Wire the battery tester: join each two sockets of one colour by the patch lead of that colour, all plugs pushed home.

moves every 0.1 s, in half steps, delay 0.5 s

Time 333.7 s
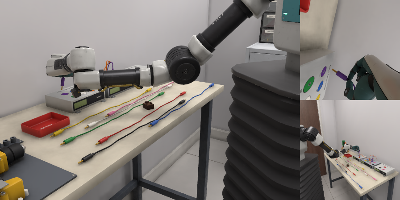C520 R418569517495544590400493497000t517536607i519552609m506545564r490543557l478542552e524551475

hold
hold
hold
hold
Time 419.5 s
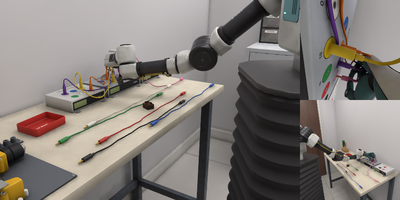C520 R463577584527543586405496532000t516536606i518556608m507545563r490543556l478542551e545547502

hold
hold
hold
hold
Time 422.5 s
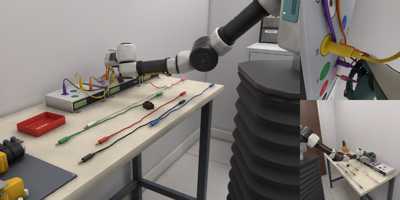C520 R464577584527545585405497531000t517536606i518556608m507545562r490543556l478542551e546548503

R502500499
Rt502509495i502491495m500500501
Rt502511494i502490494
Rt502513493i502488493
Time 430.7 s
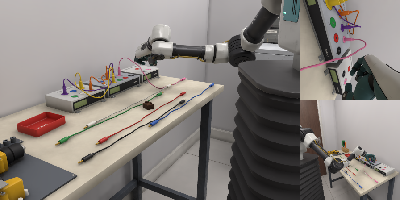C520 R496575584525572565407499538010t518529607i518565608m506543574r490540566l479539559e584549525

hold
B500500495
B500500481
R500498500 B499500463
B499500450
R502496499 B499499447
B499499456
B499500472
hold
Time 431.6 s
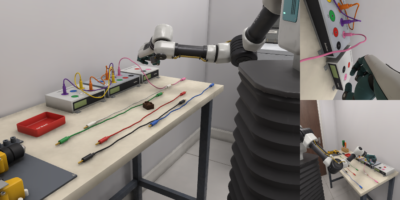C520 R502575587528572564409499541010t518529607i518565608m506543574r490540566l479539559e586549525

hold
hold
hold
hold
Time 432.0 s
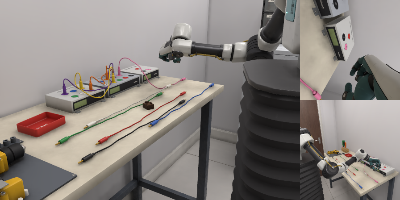C520 R527575599536572559415499553010t518529607i518565608m506543574r490540566l479539559e601549525

hold
hold
R514508495498500501500
R527520493493502502500
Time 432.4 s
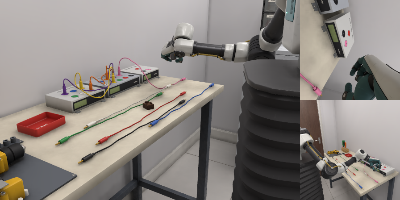C520 R528575599537572559416499554010t518529607i518565608m506543574r490540566l479539559e603550525

R539532492491502504500
R544534491490502506500
R539530492492502506500
R531522492493502504500
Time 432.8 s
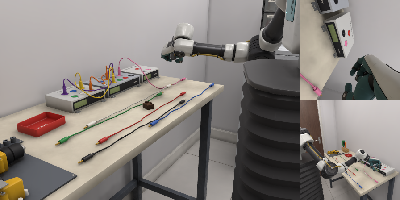C520 R528575599537572559416499554010t518529607i518565608m506543574r490540566l479539559e602550525

R516510494495502503500
hold
R501498498
hold
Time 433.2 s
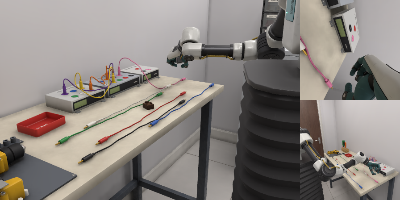C520 R535582598535576554416500555010t518529607i518565608m506543574r490540566l479539559e611547528

hold
R500514500
R499530502498502499500
R498544501498504499500
R498546501
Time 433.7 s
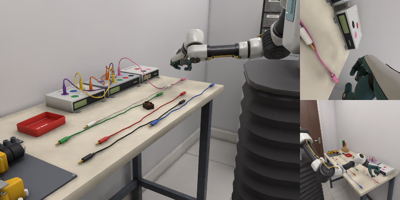C520 R538585597534579552417500556010t518529607i518565608m506543574r490540566l479539559e616544529

R499542498
R501530498
R501518498
R501512498
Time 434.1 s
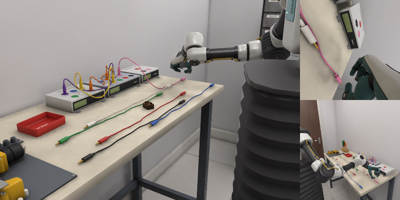C520 R538589598535579550418500557010t518529607i518565608m506543574r490540566l479539559e615546528

hold
hold
Rt500505500i500495500
R501498498
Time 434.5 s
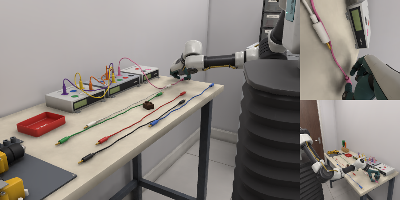C520 R538597598535579550418501557010t518529607i518565608m506543574r490540566l479539559e612551523

hold
Ri500495500
Rt500501500i500495500
Rt500502500
Rt500499499i500499499
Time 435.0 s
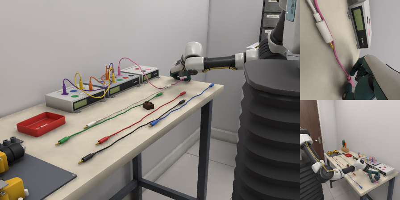C520 R538598598535579550418500557008t517530607i518564608m506543574r490540566l479539559e611552522

Rt501501498i501497498m500500498r500500498l500500499
Rt501502498m500500497r500500497l500500497
Rt501503499m500500497r500500497
Rt500503499i500497499m500500497r500500497l501500497
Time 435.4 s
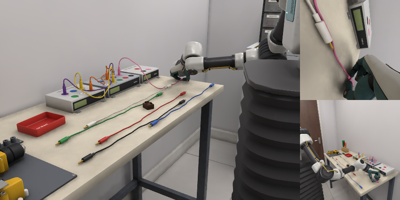C520 R538598598535579550418500557002t517534607i518559608m506543574r490540566l479539559e611552522

Rm500500497r500500497
Rm500500497r500500497l500501498
Rt500503499m500500497r500500497l500500498
Rm500500497r500501498l500501498
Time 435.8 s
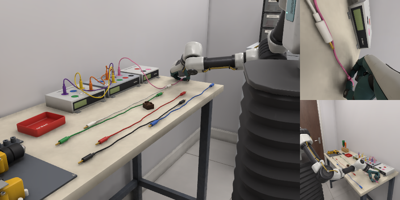C520 R538598598535579550418500557001t518534606i519558607m506543572r490540564l479539558e611552522

Ri500496499m500501498
hold
Rm500501499r500501499l500501499
Rt500505498i501495498
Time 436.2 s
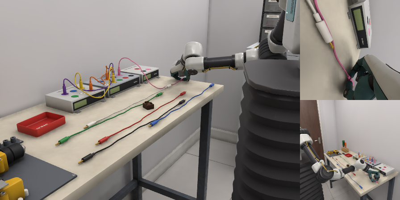C520 R538598598535579550418500557001t518535606i518558607m506543568r490540561l479540555e611552522

R501494498t501511494i502489494m500500501l500500501
R498488499499502502500t502517490i503484490m500500501r499501500l500499500
R494480500495506511500m500500499r499501499l500500499
R489472503488512522500t501512493i502488493m500500497r500501498l500501498
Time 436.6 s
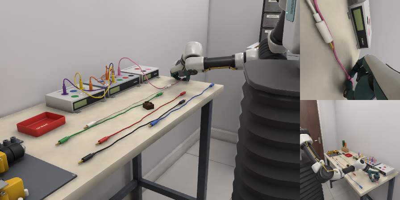C520 R538598598535579550418500557001t518534606i518557608m506544565r490541559l479541553e611552522

R486470505484516529500t501508496i501492496r500501498
R481468507483518533500i498492495m500501498
R475468508483516533500
R471466509481516532500t503508497
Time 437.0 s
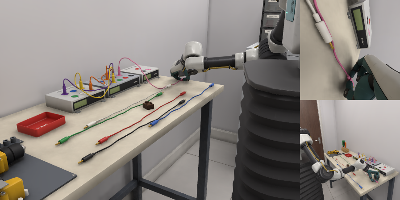C520 R538597598535579550418500558001t518535606i518557608m506544565r490542558l478541553e612551523

R466464510481516532500
R462462511483516533500
R460462512484516531500
R458464512484518531500
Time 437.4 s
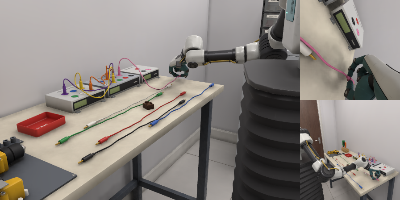C520 R535593599525589539425492566001t516535605i521557608m506545562r490543556l478542551e613547527

R456464511483518533500
R456466511483516533500
R456468511483516533500
R455470513483516533500
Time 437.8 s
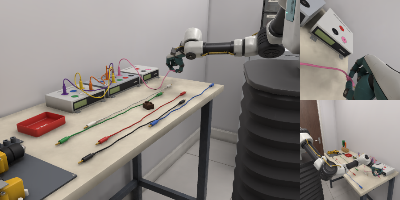C520 R528587601508596526435485574002t518534607i519557608m506546562r490543556l478542551e612542531

R456472511484516531500
R456474511484516531500
R456476509483516533500
R460478510483518533500
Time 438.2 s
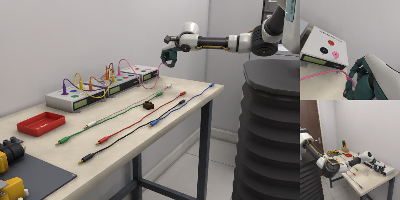C520 R519581603489598515448482583002t518534607i519557608m506546562r490543556l478542551e606541533

R464482509484518531500
R467486508484516531500
R469490506484516531500
R474496505483516533500
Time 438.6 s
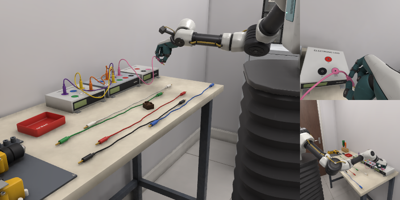C520 R509576605469595505461482590002t518534607i519557608m506546562r490543556l478542551e600541533

R478500505483518533500
R485506502483518533500
R492510500484516531500
R499512498486516529500
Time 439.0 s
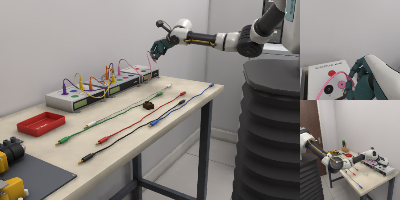C520 R501573607450587499475487596002t518534607i519557608m506546562r490543556l478542551e594541532

R501506498490510520500
hold
hold
hold
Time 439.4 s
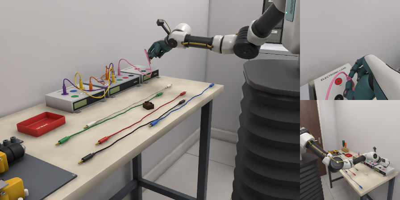C520 R495573609432573497489494599002t518534607i519557608m506546562r490543556l478542551e591543530

hold
hold
R501494496
hold
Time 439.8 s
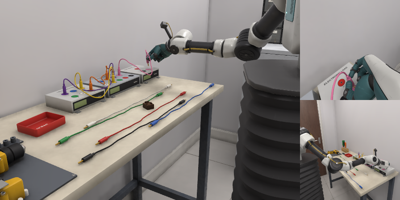C520 R494575609422563497496500600002t518534607i519557608m506546562r490543556l478542551e591545529

hold
R503496497
hold
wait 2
R503504497501500504500
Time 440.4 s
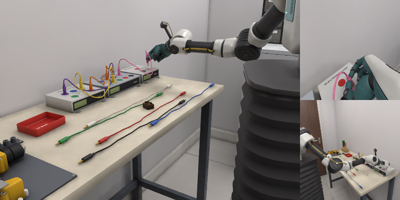C520 R494574609422563497496500600002t518534607i519557608m506546562r490543556l478542551e591545529

R505510497500502506500
R505516497502502507500
R502514499502500507500
R501514498
R500508500
R502506499
R507504496
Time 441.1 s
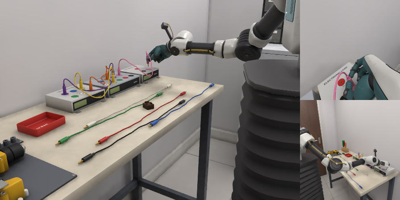C520 R495576609421561497496500600002t518534607i519557608m506546562r490543556l478542551e592545528

hold
hold
R503498497
hold
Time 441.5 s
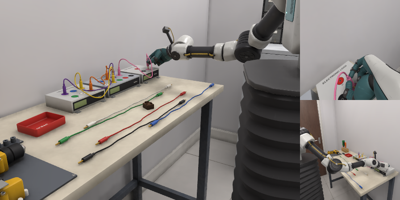C520 R494579609419559498496499600002t518534607i519557608m506546562r490543556l478542551e591546527

Rt501510494m500500501
Rt501512493i501490494
Rt501509495i501493496
Rt501510495i502492496
